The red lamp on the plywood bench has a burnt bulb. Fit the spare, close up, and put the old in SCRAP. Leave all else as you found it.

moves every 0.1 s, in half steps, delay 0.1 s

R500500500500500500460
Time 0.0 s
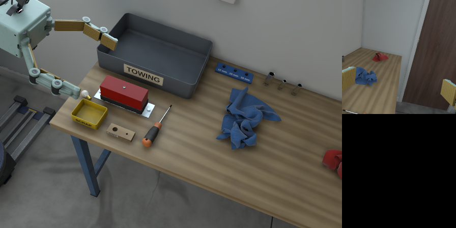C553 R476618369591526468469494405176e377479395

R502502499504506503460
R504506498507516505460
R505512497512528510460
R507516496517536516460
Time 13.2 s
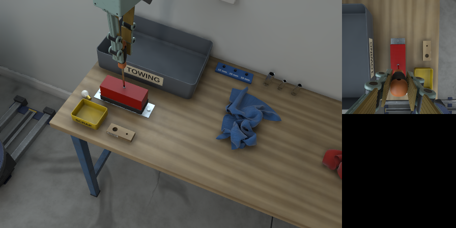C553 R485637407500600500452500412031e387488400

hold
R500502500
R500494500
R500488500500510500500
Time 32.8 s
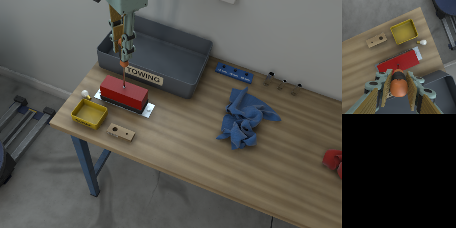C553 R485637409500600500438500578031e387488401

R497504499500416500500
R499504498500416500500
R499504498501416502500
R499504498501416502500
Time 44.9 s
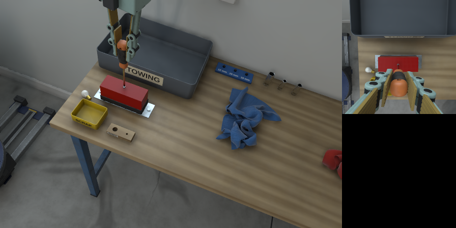C553 R487636408500600500588500453031e388489400

R500504504499414498500
R502504504500412500500
R502504504500414500500
R499504503502414499500
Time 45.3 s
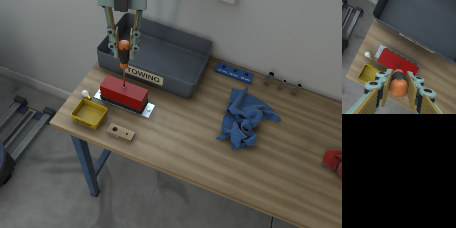C553 R487637408500600500600500501031e388489401

R499504503501412497500
R499504503500412500500
R499504503500412500500
R497504504502412499500
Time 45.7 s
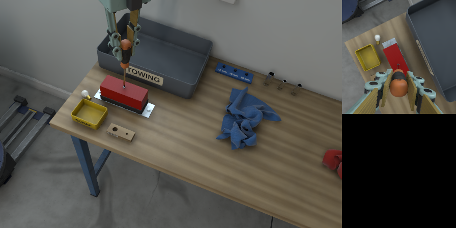C553 R487637409500600500576501565031e388489401

R497504504502414499500
R499504503500416500500
R499504503500416500500
R496504502502416499500
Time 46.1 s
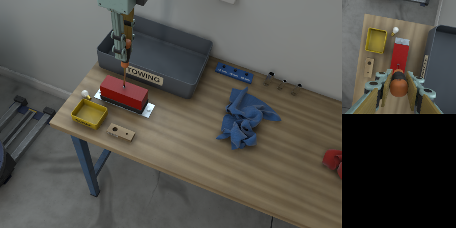C553 R486636409500600499524501597031e387488401

R498504501502416499500
R496504500502416499500
R498504501500416500500
R498504501500416500500
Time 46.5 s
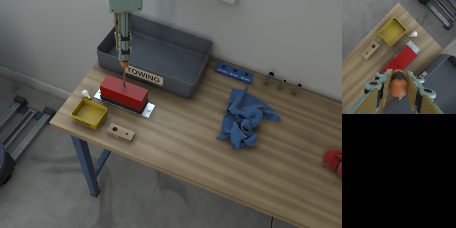C553 R486636409500600500464500593031e387488401

R498504501501416502500
R497504499501416502500
R497504499500416500500
R497504499500416500500
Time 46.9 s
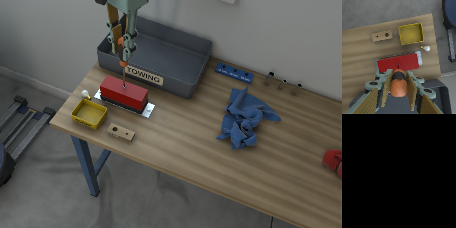C553 R485636409500600500418500557031e386488401

R499504498501416502500
R501504497501416502500
R499504498500416500500
R499504498500416500500
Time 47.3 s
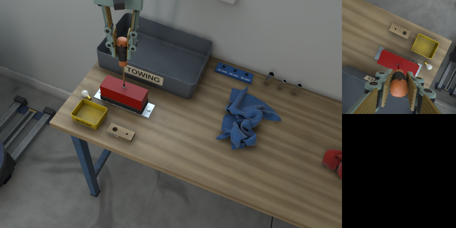C553 R485636408500600500400500500031e386487400

R501504497500416500500
R501504497500416500500
R502504499500416500500
R502504499498416501500
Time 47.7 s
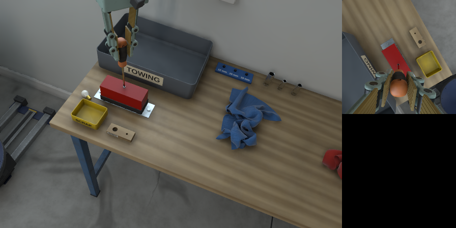C553 R485636408500600500414500449031e386487400

R502504499498432501500
R499504498500464500500
R499504498500488500500
hold
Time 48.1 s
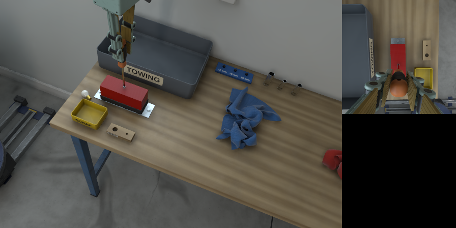C553 R485636408500600500451500413031e386488400

hold
R500496500
R500488500500506500500
R498488501500534500500
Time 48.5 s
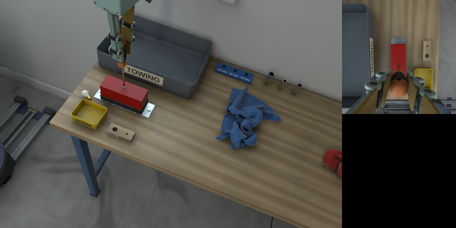C553 R485636407500600500452500412031e386488400

R498494501500564500500
R499500503500580500500
R499500503500582500500
R499498503500582500500
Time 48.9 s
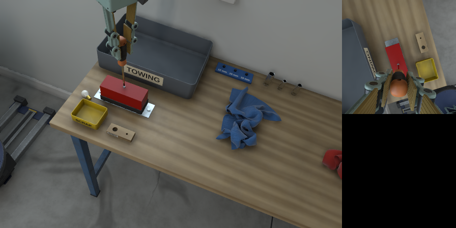C553 R485635408500600500423500437031e386487400

R499500503500580500500
R499500503500580500500
R499500503500582500500
R502498504500582500500
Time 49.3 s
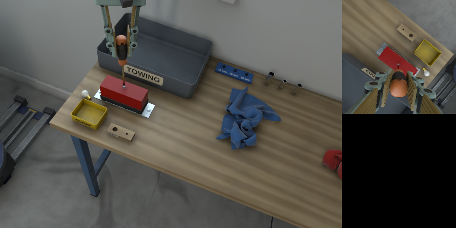C553 R485635408500600500400500491031e386487400

R502498504500582500500
R501500502501582502500
R501500502500582500500
R503500501500582500500
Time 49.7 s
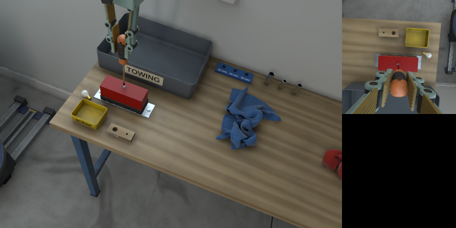C553 R485635409500600500413500549031e386487401

R504500503500582500500
R503500501500582500500
R503500501500582500500
R502500499500582500500
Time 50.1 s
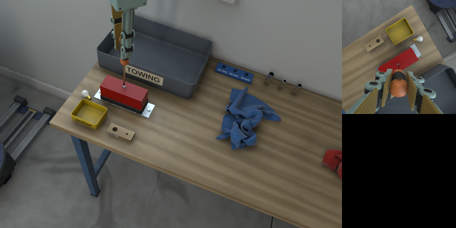C553 R486635409500600500456500590031e386488401

R503500501500582500500
R502500499500582500500
R502498499500582500500
R502500499500582500500
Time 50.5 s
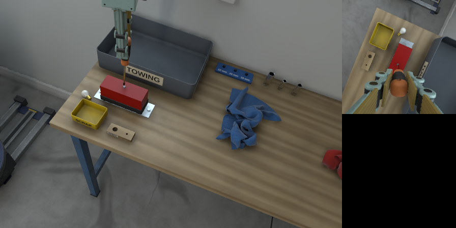C553 R486635409500600500515500599031e387488401

R502500499500584500500
R504500498499586498500
R503498496499586498500
R501498497500586500500
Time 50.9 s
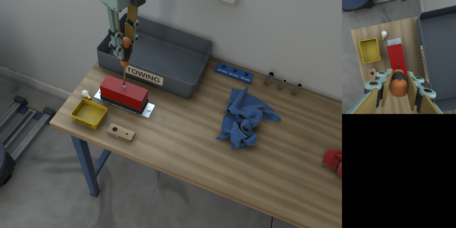C553 R487635409500600500570500572031e387488401

R499500498500584500500
R501500497500586500500
R501500497500586500500
R500498496500586500500
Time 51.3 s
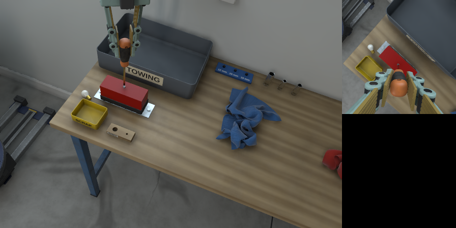C553 R487635408500600500598500517031e387488400

R498500496500584500500
R499502498500576500500
R500510500500544500500
R500514500500504500500
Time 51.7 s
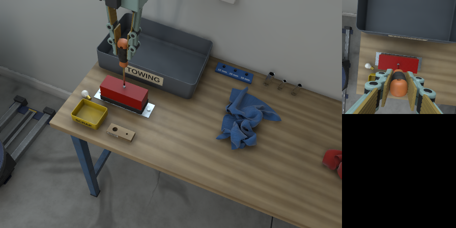C553 R487635408500600500591500458031e387488400

R500510500499460498500
R501504502500428500500
R501504502500414500500
R501504502500412500500
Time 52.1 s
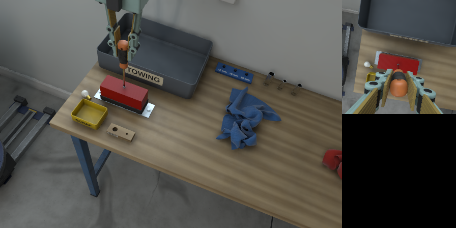C553 R487636408500600500597500478031e388489400

R499504503499414498500
R500504504500414500500
R500504504500412500500
R499504503502412499500
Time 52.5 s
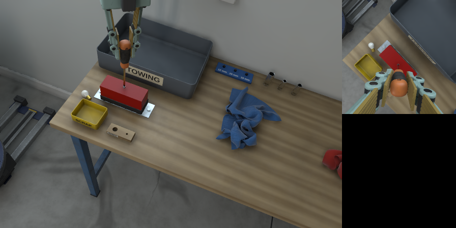C553 R487636408499600500592501539031e388489400

R498504501502412499500
R499504503500414500500
R497504504500414500500
R497504504499416498500
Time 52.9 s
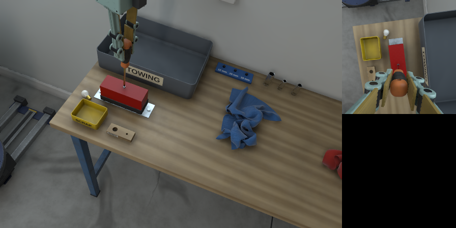C553 R487636409499600500551500586031e388489401

R498504501502416499500
R498504501502416499500
R498504501502416499500
R496504502500416500500
